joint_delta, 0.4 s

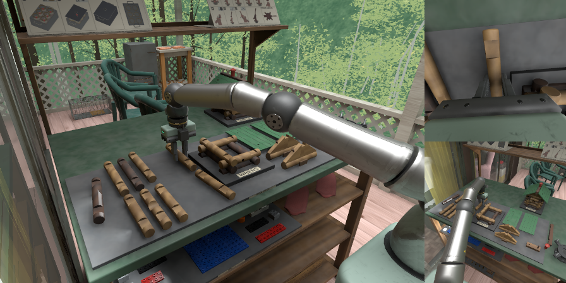R joints -26 68 -15 33 14 81 18, 712 271 30, -1 0 -100, 1 -100 0, 26. Torso joints 473. Camera -55 643 504, 75 -50 -44, -55 -83 0

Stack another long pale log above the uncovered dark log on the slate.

R505421499556491524483492
